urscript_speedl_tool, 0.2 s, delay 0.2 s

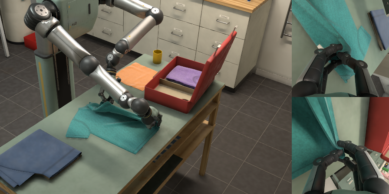R 98 1155 1419, 34 79 51, 45 -61 65, 0, tips 0 -2 141, 23 0 144, 0 14 149, -23 -4 141. L -155 1126 1529, -10 75 -66, -83 -42 -35, 0, tips 0 1 141, 23 1 143, 0 -15 149, -23 4 141. Base. Camera 1190, 3 58 82, 100 -5 0

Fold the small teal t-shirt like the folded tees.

speedl(in_tool([0.000, -0.013, -0.002, -0.03, 0.00, 0.00]), a=5) # right
rq_move(254) # right
set_thumb([0.000, 0.000, 0.000]) # right
set_index([0.000, 0.000, 0.000]) # right
set_middle([0.000, 0.000, 0.000]) # right
set_ring([0.000, 0.000, 0.000]) # right
speedl(in_tool([-0.009, 0.018, 0.048, -0.04, 0.06, -0.05]), a=5) # left
rq_move(254) # left
set_thumb([0.000, 0.000, 0.000]) # left
set_index([0.000, 0.000, 0.000]) # left
set_middle([0.000, 0.000, 0.000]) # left
set_ring([0.000, 0.000, 0.000]) # left
set_base([0.000, 0.000, 0.00])
